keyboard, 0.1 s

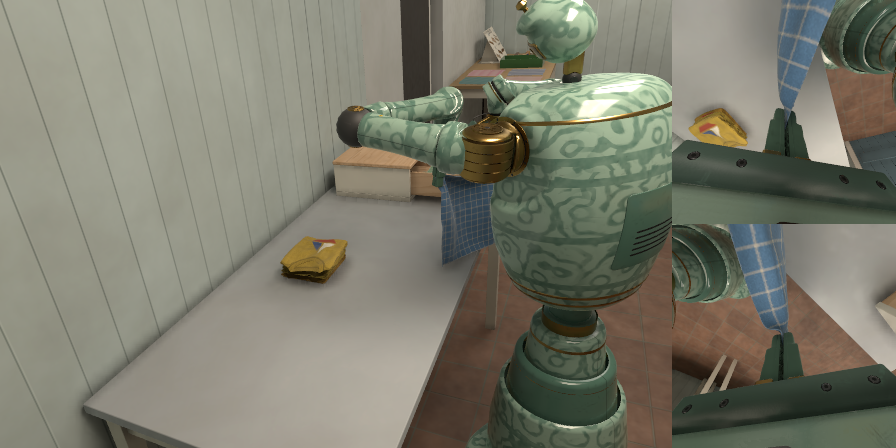R 439 521 1408, 10 99 5, -49 0 87, 2. L 231 519 1290, -14 99 -8, 46 0 -89, 2. Base. Camera 1558, -4 43 90, 100 9 0

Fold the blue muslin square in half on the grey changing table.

R> a4 f3 w7 z3 L> a4 f4 w7 z3
